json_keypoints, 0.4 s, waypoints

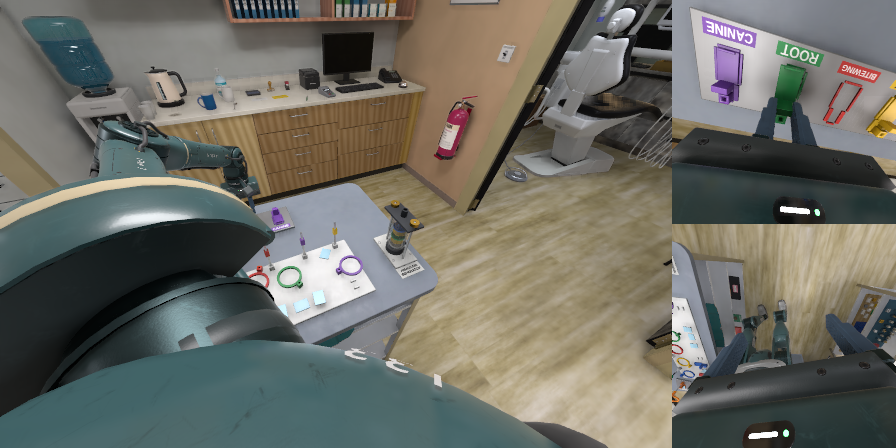R 351 -224 409, 0 0 -100, 0 -100 0, 110. L 278 714 72, 0 -1 -100, -95 31 0, 20. Base. Head 46 44. Camera 86 60 594, 50 52 -69, 72 -69 0
{"right": {"points": [351.0, -224.1, 528.5, 351.0, -159.1, 408.6, 351.0, -289.1, 408.5]}, "left": {"points": [278.7, 715.0, 191.7, 259.1, 720.3, 71.7, 297.6, 707.9, 71.7]}, "base": [0.0, 0.0, 0.000], "head": [0.811, 0.767]}

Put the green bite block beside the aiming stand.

{"right": {"points": [351.2, -224.1, 528.5, 351.2, -159.1, 408.5, 351.2, -289.1, 408.5]}, "left": {"points": [277.4, 723.4, 176.5, 261.9, 729.5, 56.6, 292.4, 718.3, 56.4]}, "base": [-0.1, 0.0, 0.000]}
